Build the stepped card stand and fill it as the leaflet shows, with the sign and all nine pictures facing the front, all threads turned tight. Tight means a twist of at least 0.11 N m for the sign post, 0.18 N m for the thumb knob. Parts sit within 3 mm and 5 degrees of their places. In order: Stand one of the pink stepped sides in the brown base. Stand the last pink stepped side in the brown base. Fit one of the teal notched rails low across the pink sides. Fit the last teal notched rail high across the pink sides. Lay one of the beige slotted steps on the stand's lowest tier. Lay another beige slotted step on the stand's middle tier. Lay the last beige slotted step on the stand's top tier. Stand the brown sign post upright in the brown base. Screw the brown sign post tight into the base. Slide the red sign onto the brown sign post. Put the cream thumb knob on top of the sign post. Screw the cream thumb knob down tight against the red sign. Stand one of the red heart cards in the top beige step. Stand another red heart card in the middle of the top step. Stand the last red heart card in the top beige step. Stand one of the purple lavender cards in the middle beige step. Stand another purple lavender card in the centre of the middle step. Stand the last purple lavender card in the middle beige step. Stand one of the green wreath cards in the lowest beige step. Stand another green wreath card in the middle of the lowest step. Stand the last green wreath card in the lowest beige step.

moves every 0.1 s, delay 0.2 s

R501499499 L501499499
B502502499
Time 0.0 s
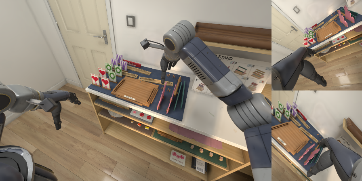C543 R534575368500600500522500598096t515488623i521606624m504606625r487607622l472604602e583561300 L435588319500600500478500402096t515512623i521394624m504394625r487393622l472396602e389595264 E513542

B507506498
R500500499 B514511496
L499501501 B521517493
B528523491
B533527489
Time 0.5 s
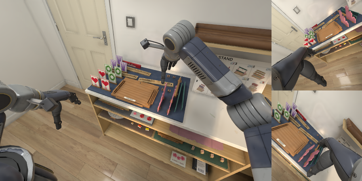C542 R534574368500600500522500598096t515488623i521606624m504606625r487607622l472604602e583561300 L435587320500600500478500402096t515512623i521394624m504394625r487393622l472396602e389595264 E513542

B538531488
B543535486
B547538485
B550540484
B552541484
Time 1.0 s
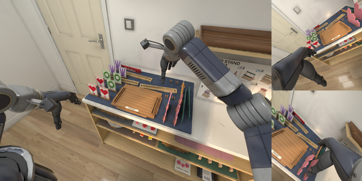C543 R534575368500600500522500598096t515488623i521606624m504606625r487607622l472604602e584562298 L435587320500600500478500402096t515512623i521394624m504394625r487393622l472396602e390595261 E513542

B553542483
B553543483
B553542483
B551540484
B547538485
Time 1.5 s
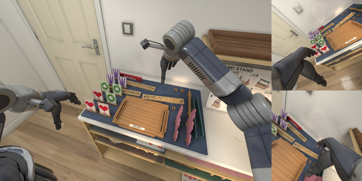C543 R534575368500600500522500598096t515488623i521606624m504606625r487607622l472604602e584561297 L435588319500600500478500402096t515512623i521394624m504394625r487393622l472396602e390595260 E513542

B544536486
B540532487
B535528489
B528524491
B522519492
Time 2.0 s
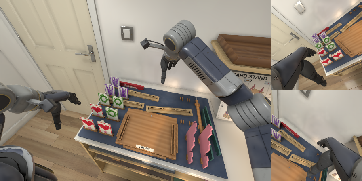C543 R534575367500600500522500598096t515488623i521606624m504606625r487607622l472604602e585561297 L436588319500600499478500402096t515512623i521394624m504394625r487393622l472396602e390595261 E513542

B516513494
B509507497
hold
hold
hold
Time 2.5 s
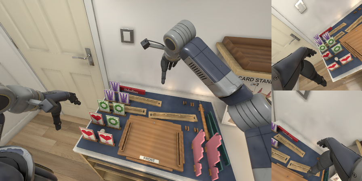C543 R535575367500600500522500598096t515488623i521606624m504606625r487607622l472604602e584561298 L436588319500600499478499402096t515512623i521394624m504394625r487393622l472396602e389595263 E513542

hold
hold
hold
hold
hold
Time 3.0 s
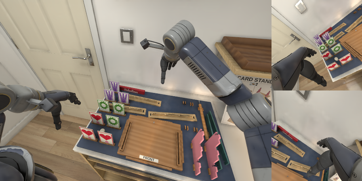C543 R534575368500600500522500598096t515488623i521606624m504606625r487607622l472604602e583561299 L435588319500600500478500402096t515512623i521394624m504394625r487393622l472396602e389595264 E513542

hold
hold
E495505
E478521
E458540
E448549
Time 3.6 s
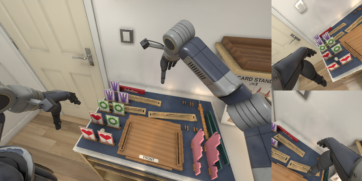C543 R534575368500600500521500598096t515488623i521606624m504606625r487607622l472604602e583561300 L435587319500600500478500402096t515512623i521394624m504394625r487393622l472396602e388595264 E512543

E459539
hold
hold
hold
hold
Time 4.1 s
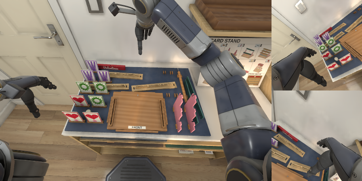C554 R505571375500600500501500600096t515488623i521606624m504606625r487607622l472604602e567558319 L418584307500600500499500400096t515512623i521394624m504394625r487393622l472396602e384591244 E501554

hold
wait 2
R501496499e499496500 L501495499e500496501
R501488499e499489500 L501488499e500489501
R501480499e499481500 L501481499e499481501
R501475498e499478500 L501476498e497476502
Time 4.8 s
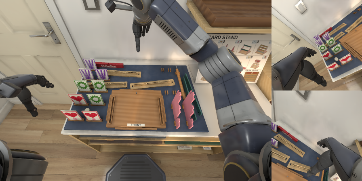C555 R503571375500600500500500600096t515488623i521606624m504606625r487607622l472604602e566558319 L417584307500600500500500400096t515512623i521394624m504394625r487393622l472396602e384592243 E500554

R501476498e499478500 L501475498e497476503
R501479499e499480500 L501478499e499479502
R501483499e500483500 L501483499e502483500
R501490499e501488500 L502490499e504491498
L502497499
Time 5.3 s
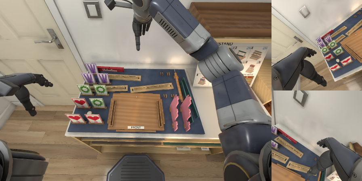C555 R503570376500600500500500600096t515488623i521606624m504606625r487607622l472604602e566558320 L417582307500600500500500400096t515512623i521394624m504394625r487393622l472396602e383590243 E500554

hold
hold
hold
R502499498t500501500i500499500m500499500r500499500 Lt500499500i500501500m500501500r500501500
R504501496500498500500t500509501i500491501m500491500r500491500l500493504 L503501500500501500500t500491501i500509501m500509500r500509500l500507504e499499498
R506505493500495500500t500512501i500486501m500488500r500488500l500491505 L505503501500503500500t500488501i500513501m500512500r500512500l500509505e499498495
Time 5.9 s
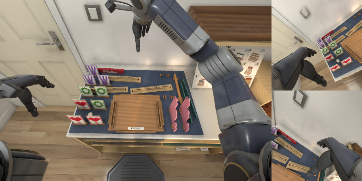C555 R503571375500600500500500600096t515488623i521606624m504606625r487607622l472604602e566558319 L418584307500600500500500400096t515512623i521394624m504394625r487393622l472396602e384591243 E500554

R511511489500491500500t500515501i500487501m500488500r500488500l501491504 L509507503500507500500t500485501i500513501m500512500r500512500l501509504e500499494
R515515485500487500500t500513500i500488500m500488500r500488500l501490504 L512511505501510500500t500487500i500512500m500512500r500512500l501510504
R518519482500484501500t500512500i500489500m500488500r500488500l500492502 L516514507501512500500t500488500i500511500m500512500r500512500l500508502
R521521480500482501500t500513500i500490500m500488500r500488500l500486501 L518516508500514500500t500487500i500510500m500512500r500512500l500514501
R522522479500481500500t500512500i500489500m500488500r500488500l500488500 L516515508500513501500t500488500i500511500m500512500r500512500l500512500
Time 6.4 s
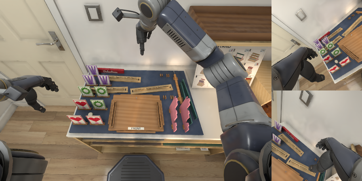C555 R508576371501600500487500599069t515505625i521588626m504591625r488591622l473593608e574563317 L421588309500600500490500400069t515495625i521412626m504409625r488409622l473407608e385592241 E500554

R521522478500481500500t500510500i500488500m500488500r500488500l500489500 L513513506501510500500t500490500i500512500m500512500r500512500l500511500
R521522478500481500500t500509500i500488500m500488500r500488500l500489500 L509509503501507500500t500493500i500506500m500505500r500505500l500505500
R522520477500481500500t500508500i500494500m500495500r500495500l500495500 L506505501500505500500t500498500i500504500m500505500r500505500l500505500
R523518476499481500500t500503500i500496500m500495500r500495500l500495500e524519474 Lt500501500m500501500
R524517476499481500500t500503500 Lt500496499i500505499m500503499
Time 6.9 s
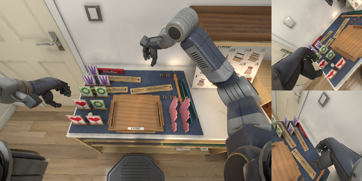C555 R519588360500600501453500588033t515522625i521569626m504571625r488571622l472573609e590579306 L428595313500600500469500405035t515478625i521429626m504428625r488427622l473425609e388598242 E500554

R524517476500481500500t500504499i500496499m500498499 Lt500498500i500501500m500502500
R524516476500481500500t500502500i500499500m500499500 Lt500495499i500503499
R524516476499481500500 Lt500500501i500499500
R523518476499481500500 Lt500501500
R523519477500481500500
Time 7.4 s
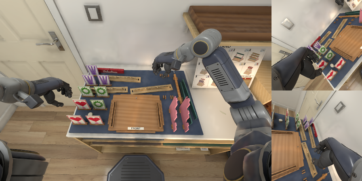C555 R531598347500600501424499566021t515529624i521564625m504566625r488566622l472568609e601591290 L429596313500600500467500406028t515475624i521432625m504431625r488430622l472428609e388598243 E500554

R522520478500481499500
R522521478500481499500 Li500499500
R521522478499481500500
R520523479499481500500e504508479
R519524481500481500500
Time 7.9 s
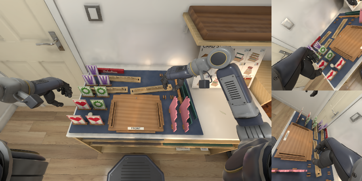C555 R544609335500600501406500534022t515528625i521565626m504566625r488566622l472568609e604600275 L429596313500600500467500405030t515476624i521431625m504431625r488430622l472428609e388598243 E500554

R518527482500481499500
R515529484500481499500
R510528489500483500500
R506526494500486500500
R503520497500491499500
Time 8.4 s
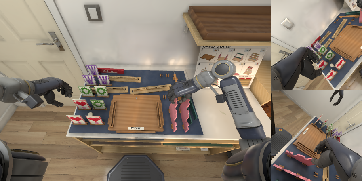C555 R553624325500600500400500498022t515528625i521565626m504566625r488566622l472568609e604604265 L429596313500600500467500405030t515476624i521431625m504431625r488430622l472428609e388598243 E500554

R501514498
R500507499
R500502499500500500500
hold
hold
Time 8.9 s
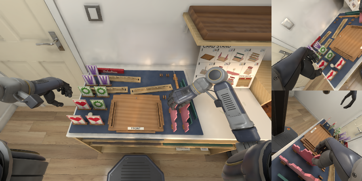C555 R555634324500600500401500484022t515528625i521565626m504566625r488566622l472568609e603607263 L429596313500600500467500405030t515476624i521431625m504431625r488430622l472428609e388598243 E500554

hold
hold
hold
R501498498
L500499498
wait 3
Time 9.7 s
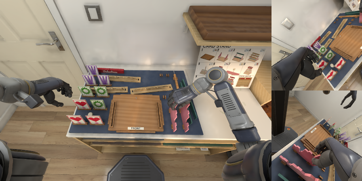C555 R555633323500600500401500484022t515528625i521565626m504566625r488566622l472568609e603607263 L429596313500600500467500405030t515476624i521431625m504431625r488430622l472428609e388598243 E500554

R500503499
R500507499
R500513499e499502497
R500517499t500504500i500494500m500495500r500495500l500495500
R500514499t500505500
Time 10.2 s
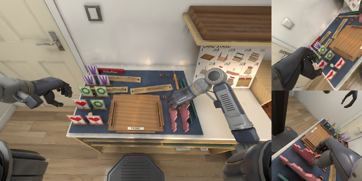C555 R555636323500600500401500484022t515528625i521565626m504566625r488566622l472568609e602607263 L429596313500600500467500405030t515476624i521431625m504431625r488430622l472428609e388598243 E500554

R501509499t500505500i500493500m500494500r500494500l500494500
Rt500505500i500493500m500494500r500494500l500494500
R500501499t500505500i500493500m500494500r500494500l500494500
Rt500505500i500493499m500494500r500494500l500494500
Rt500500499i500497499m500494500r500494500l500494500
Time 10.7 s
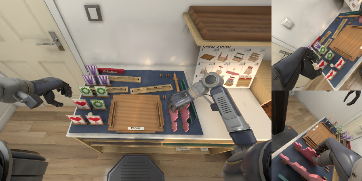C555 R555641323500600500401500484007t515535625i521556626m504557626r487557622l472559609e601609261 L429596313500600500467500405030t515476624i521431625m504431625r488430622l472428609e388598243 E500554

Rt501510496i499493497m500498498r500493500l501493500
Rt502519493i499489496m500498498
Rt502526490i499485494m500497497
R500499499r501496498
Ri498483493m501495498r501494497
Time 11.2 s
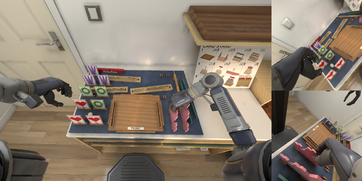C555 R555641323500600500401500484001t516537624i521554626m504553625r487549623l473550610e601609261 L429596313500600500467500405030t515476624i521431625m504431625r488430622l472428609e388598243 E500554

hold
R500496499m500496498r501496498
R500492499
R500486499
R501482499
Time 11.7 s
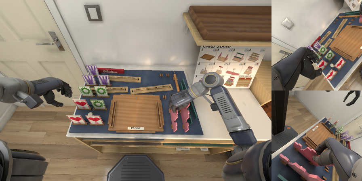C555 R555640323500600500401500484000t516537624i523554626m504552624r487548622l473550609e601609261 L429596313500600500467500405030t515476624i521431625m504431625r488430622l472428609e388598243 E500554

R501484499
R500490499
R500495499
hold
hold
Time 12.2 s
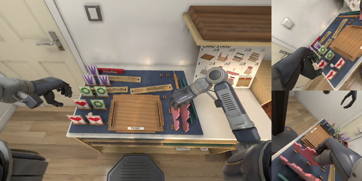C555 R555633323500600500401500484000t516537624i523554626m504552624r488548622l473550609e603607263 L429596313500600500467500405030t515476624i521431625m504431625r488430622l472428609e388598243 E500554

hold
Rt500524490i497483493m501497499r501495498
hold
hold
R494498500
R487496500
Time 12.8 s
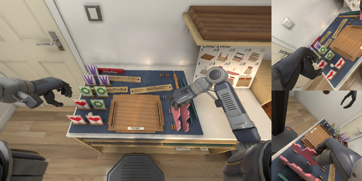C555 R555633323500600500401500484001t517537624i525553626m505552625r487549623l473550609e603606263 L429596313500600500467500405030t515476624i521431625m504431625r488430622l472428609e388598243 E500554

R476493501499500500500i494484493m500498499r501493496
R465490503e495496520
R455487504e493494527
R450486503499500500500e489494531
R448486503e485494533
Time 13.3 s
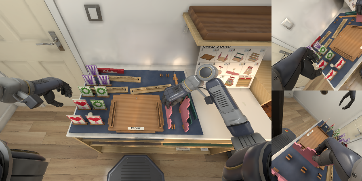C555 R542630325500600499401500484001t516537624i522554626m505552625r487548622l473550609e601606269 L429596313500600500467500405030t515476624i521431625m504431625r488430622l472428609e388598243 E500554

R447487503e482492534
R447488503499500501500
R447490503
R447492503
R447494502500501500500
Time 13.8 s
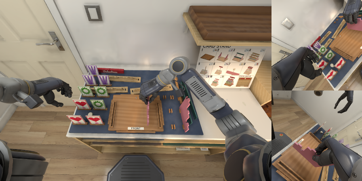C555 R513623327501600496401500484001t516537624i522554626m505552625r487548622l473550609e592602288 L429596313500600500467500405030t515476624i521431625m504431625r488430622l472428609e388598243 E500554

R447496502499501500500e467488528
R447498503e465487526
R447501503e463488522
R449505503500500501500e462491517
R460515502e469497508
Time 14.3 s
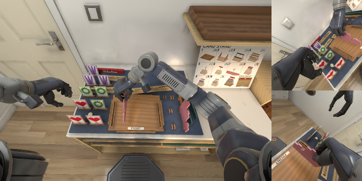C555 R483621329501600495401500484001t516537624i522554626m505552625r487548622l473550609e574595304 L429596313500600500467500405030t515476624i521431625m504431625r488430622l472428609e388598243 E500554

R474523501
R489522500
R499515500
R502507500500500500500t499524490i498482492 L502499499
hold
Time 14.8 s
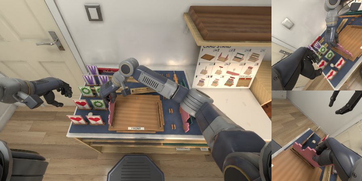C555 R467630330501600494401500484001t516537624i522554626m505552625r487548622l473550609e560595308 L429596313500600500467500405030t515476624i521431625m504431625r488430622l472428609e389598243 E500554

hold
hold
hold
hold
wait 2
R501501499500499501500
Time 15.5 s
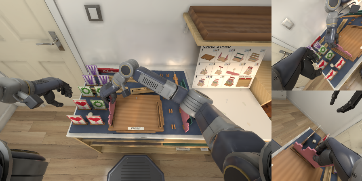C555 R467631330501600494401500484000t515537624i520554626m505552625r487547621l473550609e560595307 L429596313500600500467500405030t515476624i521431625m504431625r488430622l472428609e388598243 E500554

R502501498499498502500
R503501498499497503500
R503501499499497503500
hold
hold
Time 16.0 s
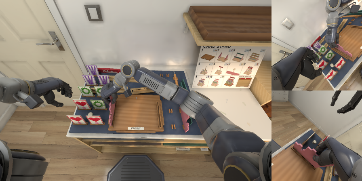C555 R468632330498600493402497481000t515537624i520554626m505552625r487547621l473550609e561596307 L429596313500600500467500405030t515476624i521431625m504431625r488430622l472428609e388598243 E500554

R500500498500499500500m500499500
hold
R501499499500500500500
hold
hold
hold
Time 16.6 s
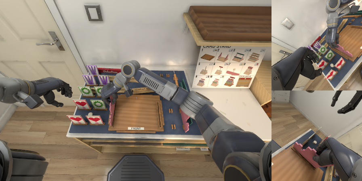C555 R468632330497600492402496480001t515538624i520554626m504552625r487547621l473550609e561597306 L429596313500600500467500405030t515476624i521431625m504431625r488430622l472428609e388598243 E500554

hold
R502499499
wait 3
R501500498
R501502498500499500500
R501505499
R501507499
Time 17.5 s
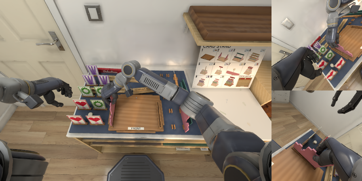C555 R468632329497600492402496480001t515538624i520554626m504552625r487547621l473550609e561597306 L429596313500600500467500405030t515476624i521431625m504431625r488430622l472428609e388598243 E500554

hold
hold
hold
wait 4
R500500501500500499500
R500501501
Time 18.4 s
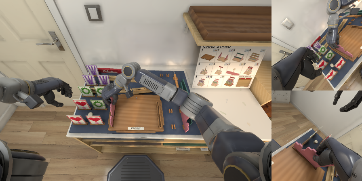C555 R468635329498600492402496479001t515538624i520554626m504552625r487547621l473550609e561598306 L429596313500600500467500405030t515476624i521431625m504431625r488430622l472428609e388598243 E500554

R500501499502500499500
R501503496504500500500
R501504496503500500500
R501505497
hold
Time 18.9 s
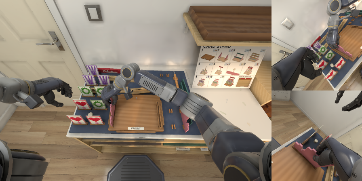C555 R468636329499600496402498479001t515538624i520554626m504552625r487547621l473550609e560598305 L429596313500600500467500405030t515476624i521431625m504431625r488430622l472428609e389598243 E500554

R501501499
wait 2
Rt499512496i500490497m500499500r501498499
Rt501500500i500499500m500499500r500499500
Rt500498500i500501500m500502500r500501500l500502500
Rt500498500i500503500m500503500r500503500l500503500
Rt500497500i499504500m500505500r500504500l500504500
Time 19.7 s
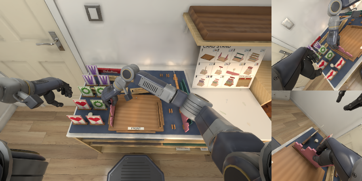C555 R467637329499600496402498479002t515536624i520555627m504552626r487548622l473550609e560598305 L429596313500600500467500405030t515476624i521431625m504431625r488430622l472428609e388598243 E500554

Rt500493500i499511500m500509500r500510500l499510500
Rt500495500i501509500r500515501l500513500
Rt500498500i502504499r500511500l500510500
Ri501499499l500505500
Ri501498499
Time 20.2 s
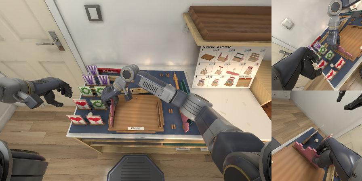C555 R468637329499600496402498479018t515530625i519565627m504562625r487559622l472561609e560599305 L429596313500600500467500405030t515476624i521431625m504431625r488430622l472428609e388598243 E500554

hold
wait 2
R501494499
R501487499
R501478499
R501470499t500498500i500502500m500502500r501502500l500502500e501486510
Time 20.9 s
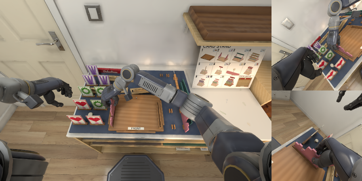C555 R468636329499600496402498479018t515530625i521563625m504563625r487564621l472566609e560598305 L429596313500600500467500405030t515476624i521431625m504431625r488430622l472428609e388598243 E500554

R504465498e503484511
R510463498t500499500e506485509
R524465498500501500500
R539471497
R549479496
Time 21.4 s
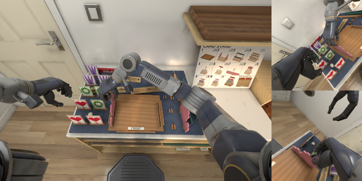C555 R469620329499600496402498479021t515528625i521565625m504565625r488566621l472567609e562591309 L429596313500600500467500405030t515476624i521431625m504431625r488430622l472428609e388598243 E500554

R553484496500500500500
R553487497e536502485
R553489497500500499500e534500484
R553489497e532502482
R553490497500501499500e529502480
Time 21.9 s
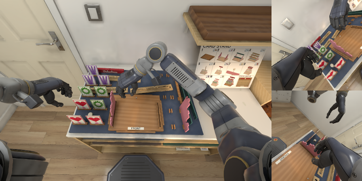C555 R494609328498600497402498480021t515528625i521565625m504565625r488566621l472567609e580592304 L429596313500600500467500406030t515476624i521431625m504431625r488430622l472428609e388598243 E500554

R553491497e528502479
R554491497500500500500e526501478
R554492497501500500500e529495477
R553493496e537483475
R554494495500501499500e538478472
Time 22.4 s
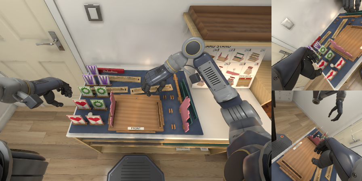C555 R523603327499600498402499482021t515528625i521565625m504565625r488566621l472567609e596593292 L429596313500600500467500405030t515476624i521431625m504431625r488430622l472428609e388598243 E500554

R554495495e534478470
R553500495e529480468
R551508495500501499500e523486467
R544521496e517493468
R536533496501501500500e510500471
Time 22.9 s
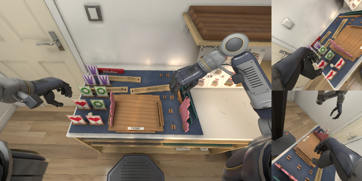C555 R553601325499600499402499483021t515528625i521565625m504565625r488566621l472567609e615584276 L429596313500600500467500405030t515476624i521431625m504431625r488430622l472428609e388598243 E500554

R525543497e502511476
R516548498e495519483
R509545499500500499500e493519489
R504537499e493515493
R501526498e495511495
